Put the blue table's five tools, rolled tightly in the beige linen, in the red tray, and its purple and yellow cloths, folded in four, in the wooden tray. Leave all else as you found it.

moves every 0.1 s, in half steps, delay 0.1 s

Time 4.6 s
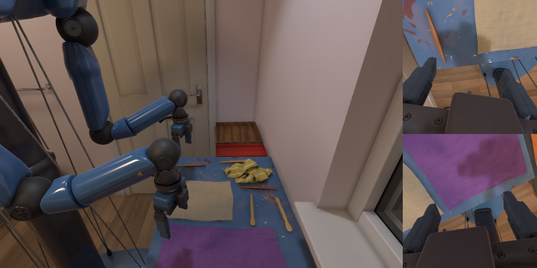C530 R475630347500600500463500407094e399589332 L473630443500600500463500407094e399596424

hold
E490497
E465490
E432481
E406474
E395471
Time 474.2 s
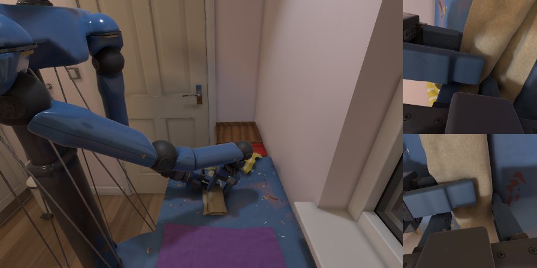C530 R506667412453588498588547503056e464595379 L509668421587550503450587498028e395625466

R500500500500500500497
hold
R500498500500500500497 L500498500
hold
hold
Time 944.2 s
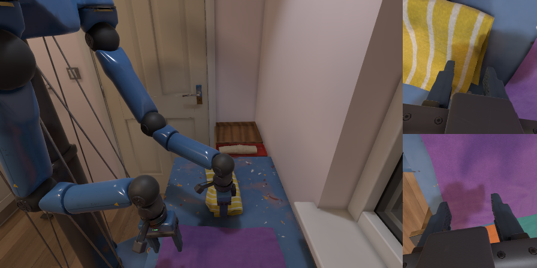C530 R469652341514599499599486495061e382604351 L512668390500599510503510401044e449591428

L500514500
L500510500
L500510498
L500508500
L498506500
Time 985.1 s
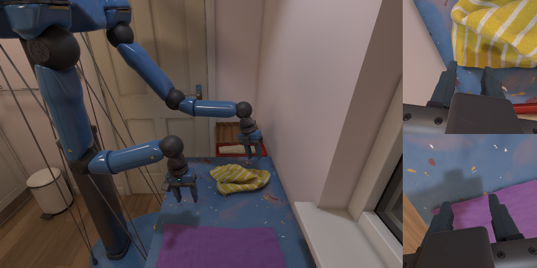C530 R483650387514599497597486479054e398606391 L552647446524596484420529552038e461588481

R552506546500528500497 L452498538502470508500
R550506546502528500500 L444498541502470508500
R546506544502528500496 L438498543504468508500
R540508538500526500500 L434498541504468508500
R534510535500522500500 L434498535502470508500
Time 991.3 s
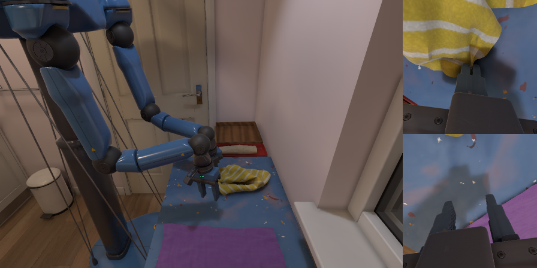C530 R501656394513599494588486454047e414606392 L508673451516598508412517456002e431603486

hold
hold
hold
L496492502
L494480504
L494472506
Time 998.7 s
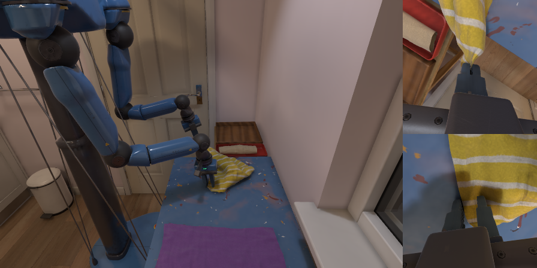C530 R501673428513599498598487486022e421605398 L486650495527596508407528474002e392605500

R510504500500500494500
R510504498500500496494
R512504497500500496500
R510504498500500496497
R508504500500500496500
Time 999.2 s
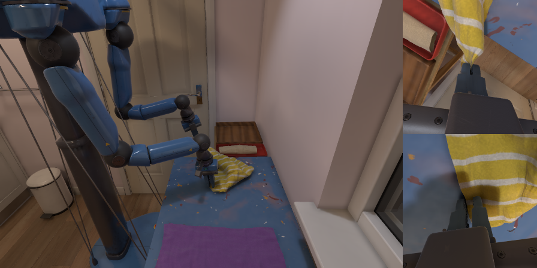C530 R503673428515599498598485486007e421605398 L486650495527596508407528474002e392605500

R506504500500500496497
R508504500
R504502498500500498497
hold
hold
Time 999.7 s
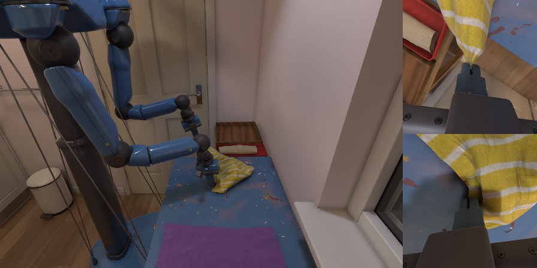C530 R504673428517598498597483485002e421605398 L486650495526596508407528474002e392605500

R502502500500500500504
hold
hold
R500502498
hold
hold
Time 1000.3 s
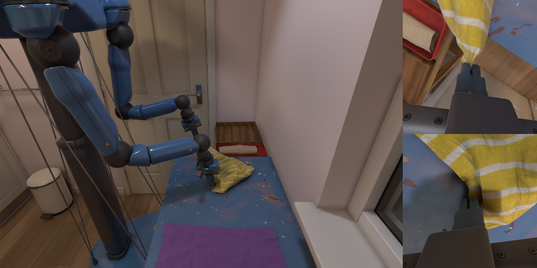C530 R504673428517598498597483485002e421605398 L486650495526596508407528474002e392605500

R500490490498498498500 L508496494500504500500
R497476480498498494500 L515492487500508502500
R497468476500500492500 L517488485500508502500
R499464476500498492500 L517484483500506500500
R497460476498498492500 L517482483500508502500
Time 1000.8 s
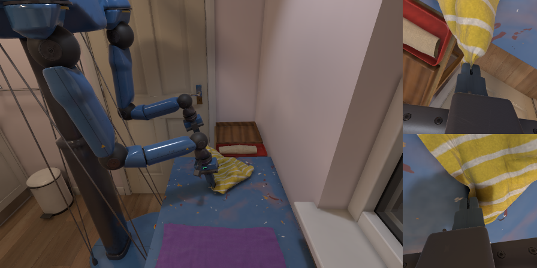C530 R504666423523597497596477487002e416606395 L490647492526596506406527479002e397606500

R497456474498498492500 L521478483498508502500
R499450470500498494500 L523476481498508498500
R500446466500498494500 L529474479500508494500
R498440462498498494500 L531468477502510494500
R498434462498496494500 L533462476502510492500
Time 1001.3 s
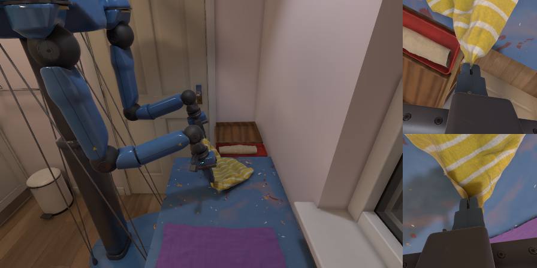C530 R503652414529596497595471489002e410606393 L497640486529596504405529487002e405607499

R498430462500496494500 L533460476500508492500
R498430462500496492500 L529458477500508494500
R498430464498498492500 L523454477502510494500
R499430468498498494500 L515452481502510492500
R501428470500496492500 L507450484500508492500
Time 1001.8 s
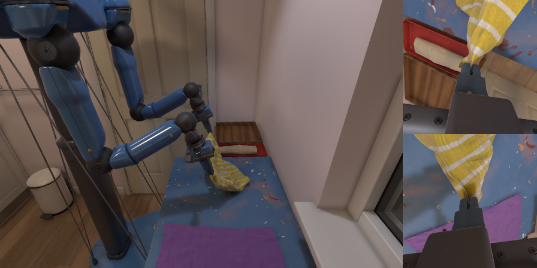C530 R503632404535593497593465493002e409607392 L504628480536593502407536496002e413607497

R499426472500496490500 L503446484500508490500
R497426474500498490500 L501440486500508490500
R495428476498498490500 L499438488500506490500
R495436482498498490500 L498444490500506490500
R493446488500498490500 L498452492502508490500
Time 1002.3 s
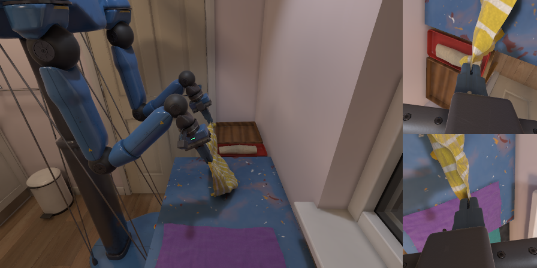C530 R501612397544590498590456495002e411606391 L505612476544590499410544502002e417606496

R492458494500498490500 L494462494500506492500
R488466497500500492500 L490468498500502492500
R482470499500500494500 L484472501500500494500
R476474499500500494500 L476476501500500494500
R472482501500500494500 L472482501500500494500
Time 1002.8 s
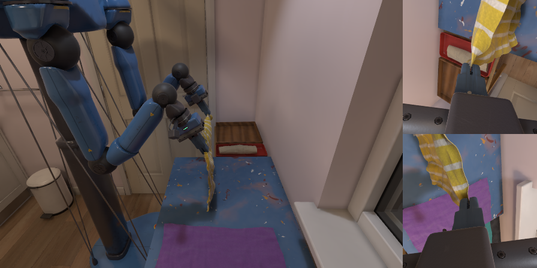C530 R497602396551586498586449496002e409606391 L501603476551586498414551504002e415606496

R472490501500500496500 L472486499500500494500
R484494501 L482492501
R496498500500500498500
hold
hold
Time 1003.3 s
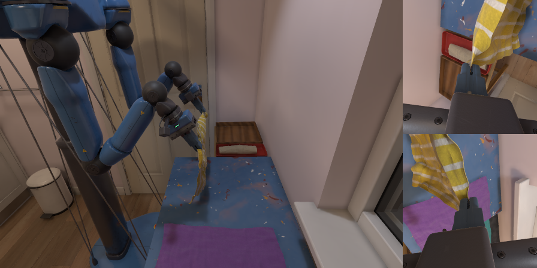C530 R493601396553585498585447496002e405607391 L497601476553585497415553504002e412607497

hold
hold
hold
hold
hold
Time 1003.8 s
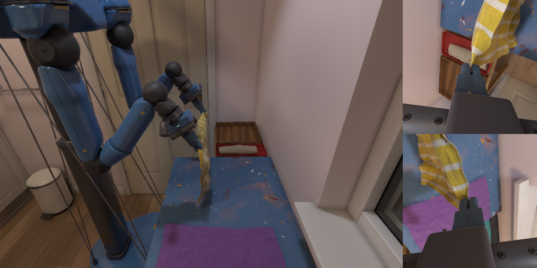C530 R494601396553585498585447496002e405607391 L497601476553585497415553504002e412607497

hold
hold
hold
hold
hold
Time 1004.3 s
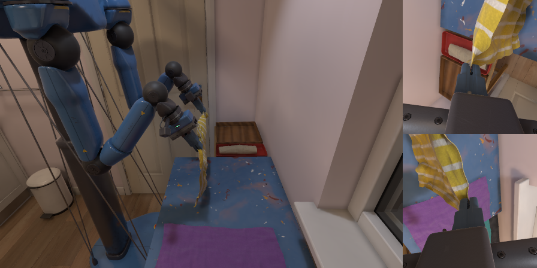C530 R494601396553585498585447496002e405607391 L497601476553585497415553504002e412607497

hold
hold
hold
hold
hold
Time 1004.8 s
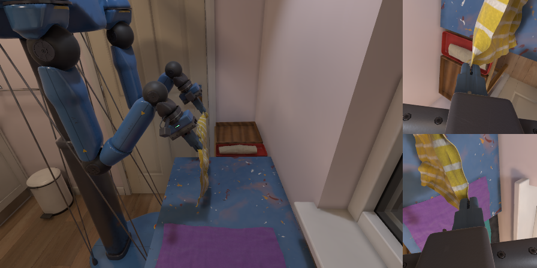C530 R494601396553585498585447496002e405607391 L497601476553585497415553504002e412607497

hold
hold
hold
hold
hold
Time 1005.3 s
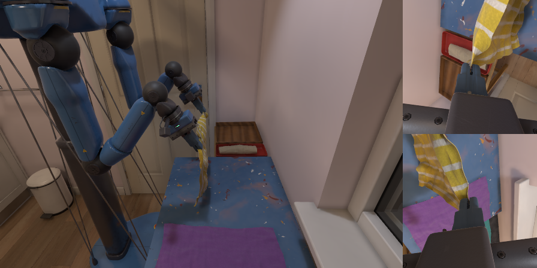C530 R494601396553585498585447496002e405607391 L497601476553585497415553504002e412607497

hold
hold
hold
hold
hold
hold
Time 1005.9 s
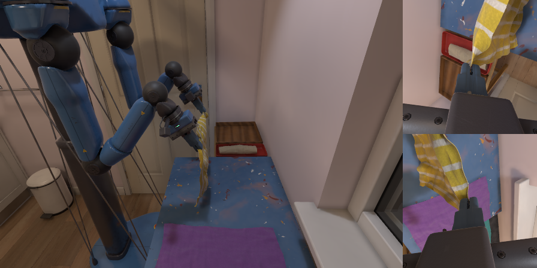C530 R494601396553585498585447496002e405607391 L497601476553585497415553504002e412607497

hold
R502522498 L502522502
R506542496500500502500 L506542502500500502500
R510544496 L510544504
R514538497500500502500 L514538503500500502500
R518532497 L520532501
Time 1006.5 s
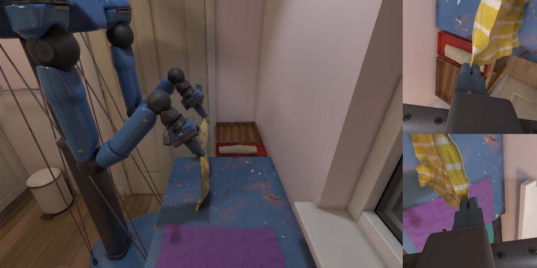C530 R496610396552586498585448496002e401607390 L499610476551586498414551504002e408607499

R524526499500500502500 L526526499500500502500
R532522499500500504500 L530520499
R536518498 L536518498500500502500
R538516498500500502500 L536518498500500504500
R536518498500500502500 L536518498500500504500
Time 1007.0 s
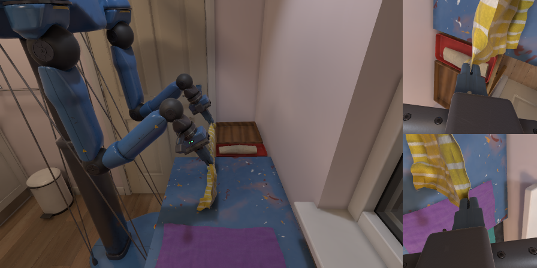C530 R505616395549587498587451496002e408607391 L508617476549587498413549504002e414607497

R534522498500500502500 L534522498
R534524498500500502500 L534524498500500502500
R532524499 L532524499
R532524499498500502500 L532526499500500502500
R532528499 L532526499
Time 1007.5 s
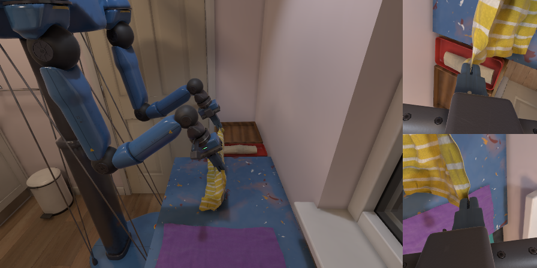C530 R514623395547588498588453496002e415606391 L518624476547588498412547504002e420606495

R532528499500500502500 L532528499500500502500
R532528499 L532528499
R534526498500500502500 L534528498500500502500
R534528498 L534528498
R534528498 L534526498
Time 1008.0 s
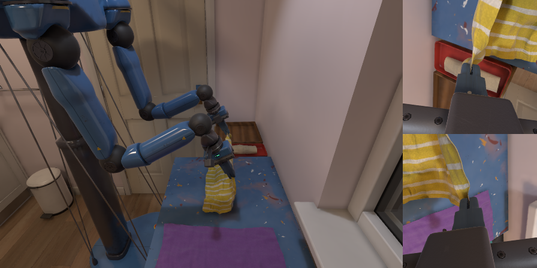C530 R524632394545589498589455496002e422605392 L527632475545589498411545504002e427605494

R532528499 L532528499
R534528498500500500500 L534528498500500500500
R534528498 L534528498500500502500
R534528498 L534528498
R534530498500500502500 L534530500
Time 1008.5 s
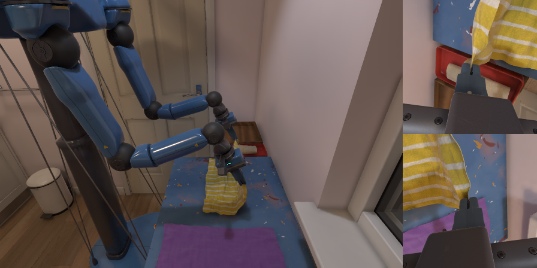C530 R533640394545589498589455496002e429603392 L537640475544590498410544504002e435603493

R532526499 L532528501
R518516499 L520516499
R506504500
hold
hold
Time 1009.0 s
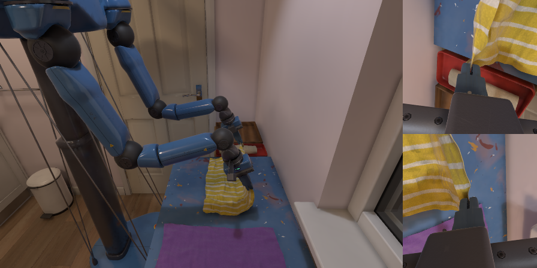C530 R538644394544590498590456496002e433602392 L542644475544590498410544504002e438602492

hold
hold
R488502503500498498500 L488502503
R474504503500498496500 L476504503500500498500
R466506502500500496500 L470506501500500494500
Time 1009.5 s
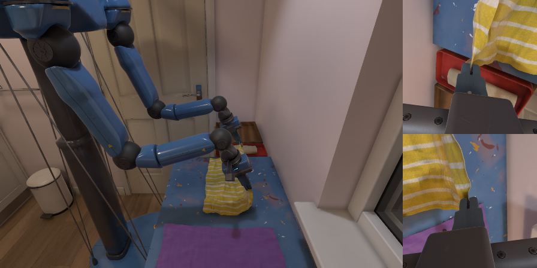C530 R536645394545589498589455497002e430603392 L539645475544590498411545504002e435603493

R464506502500500494500 L468506501
R464508504500500494500 L466508504500502494500
R464512504500502494500 L466512504500502494500
R464516502500502494500 L466516502500502494500
R460520502500502494500 L466520502500502494500
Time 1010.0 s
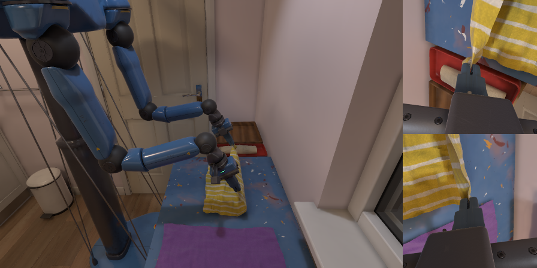C530 R524648395550586497586450496002e417606391 L529648476550587497414550505002e423605495

R460520502500502494500 L464520502500500494500
R460520502500502494500 L464518502500500494500
R460520502500500494500 L464520502500502494500
R462520502500500492500 L464522502500502492500
R462522502500502492500 L466522502500502492500
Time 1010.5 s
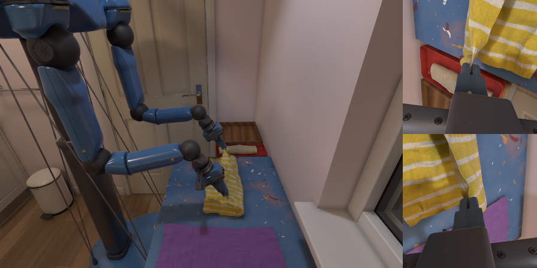C530 R514653395555583497583445495002e402607391 L520654476555584496417555505002e410607498

R462522502500502492500 L468522501500502492500
R466522502500502492500 L470522501500502492500
R470522501500502492500 L472522501500502492500
R472522501 L474522501
R474522501500500496500 L478522501500500496500
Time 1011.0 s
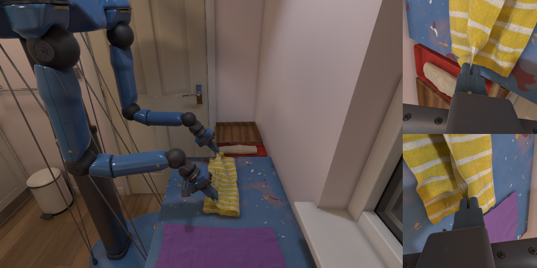C530 R505660396560580495579440494002e391606389 L511660476560580495420560506002e400606501

R478522501 L482520501500500496500
R480522501500500498500 L482520501
R484520501500502496500 L486520501500502498500
R486518501 L488518501500502496500
R492510500 L492510500
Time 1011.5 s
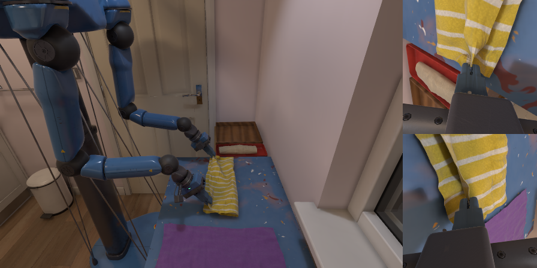C530 R500665396563578495577437493002e385605388 L507666477562578495422563507002e395606502

hold
L502500500
R500500500
hold
hold
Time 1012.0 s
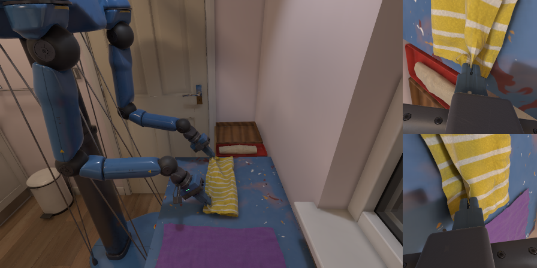C530 R500666396563578495578437493002e385605388 L507666477563578495423563507002e395606502

R498506500 L498506500
R496512500 L498512500
R496512500 L498514500
R496512500 L498512500
R498510500 L498508500
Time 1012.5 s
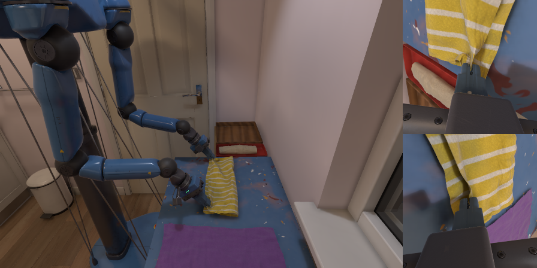C530 R499669396563578495578437493002e385605388 L507669477563578495423563507002e395606502

R498504500500500500510 L498504500500500500510
R500500500500500500506 L500502500500500500505
R500498500500500500508 L500500500500500500508
L500496500
R500498498
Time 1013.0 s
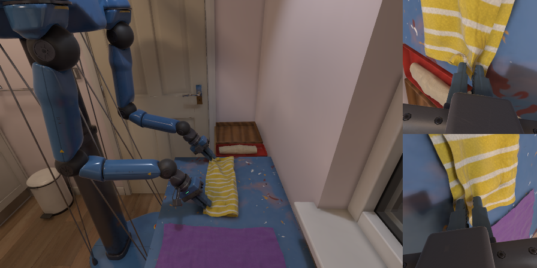C530 R499669396562578495578437493012e385605388 L507669477563578495423563507004e395606502

R500496498 L500498500500500500510
R500496500500500500505 L500498500
hold
R498500500
R496500500 L496498500
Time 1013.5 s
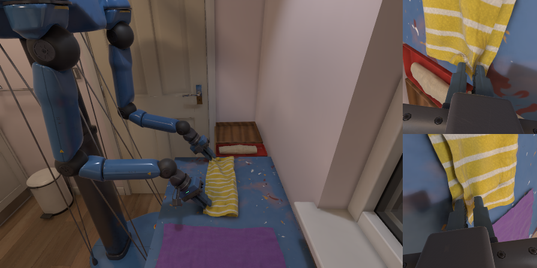C530 R499669396563578495578437493015e385605388 L507669477563578495423563507014e395606502

R492498500 L492498500
R488498501 L488498501
R482500501 L482498501
R478500499 L478500503
R476498499 L476500503500500500503
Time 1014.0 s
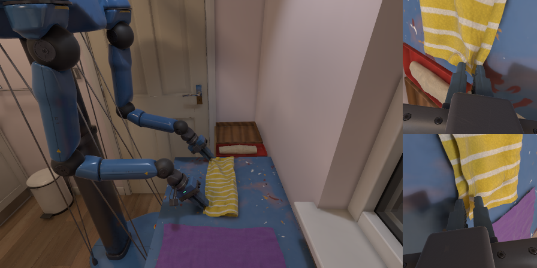C530 R495669396562578495578437493015e381604387 L503669477563578495423563507014e391605504

R476498499 L476498503
R478498499500500500506 L476498503500500502507
R478494497500500506500 L478494503500500506500
R478488493500500510511 L476488505500500510511
R473480489501500512500 L476478509501500514500
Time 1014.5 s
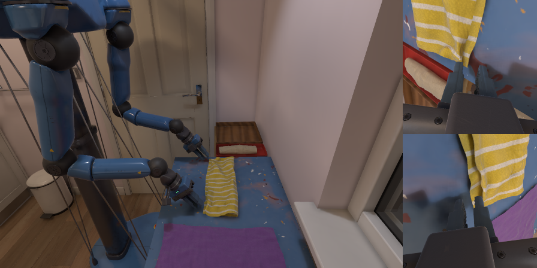C530 R488667395560580495580440493026e376602387 L496667478559580495420560507025e386604506

R471470487501500514504 L476470511501500514505
R473462485501500514500 L475462513503500514500
R475462483501500514500 L475462513503500512500
R484476491 L484476507500500508500
hold
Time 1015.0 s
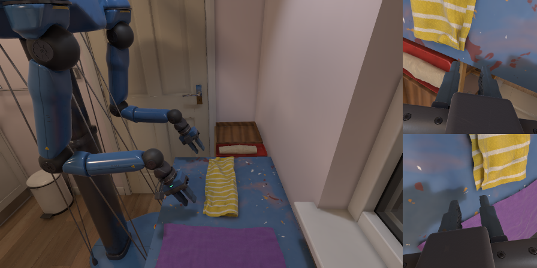C530 R481658391550586496586450493030e373601388 L489658481550587496414550508030e384603506

R500500500
hold
L500500500
hold
R500498500 L500498500
Re500510502 Le500510500
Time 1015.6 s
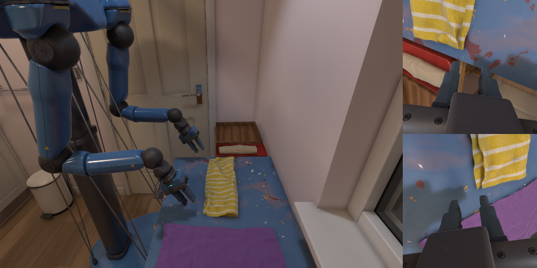C530 R481658391550586495586450493030e373601388 L490658481550587496414550508030e384603505

Re500520502 L500498500e498520500
Re500528500 Le498528500
Re500532500 Le500532500
Re500534502 Le500534500
R500500500e502530502 L500500500e502530500
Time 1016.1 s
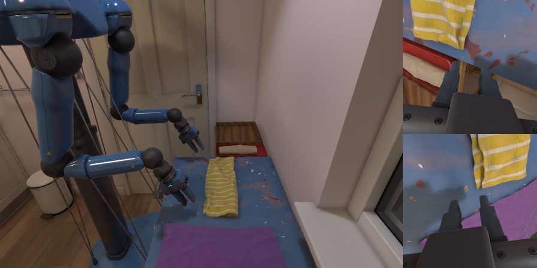C530 R481658391550587495586450493030e372609388 L490658481550587496414550507030e384610506

Re502524502 Le502524500
hold
hold
hold
hold
